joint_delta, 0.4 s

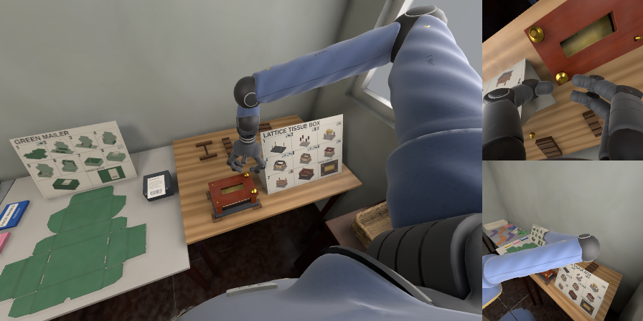R joints 103 45 -115 127 -72 -2 112, 595 -218 961, 0 1 -100, 54 84 1, 28, tips 0 -26 158, 15 24 160, -15 25 160. Torso joints 768. Base. Head -19 48. Camera 131 -34 1582, 63 -22 -75, -33 -94 0

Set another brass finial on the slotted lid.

R504445483390527538344499t500500500i500501500m500500500 T501 B500500500
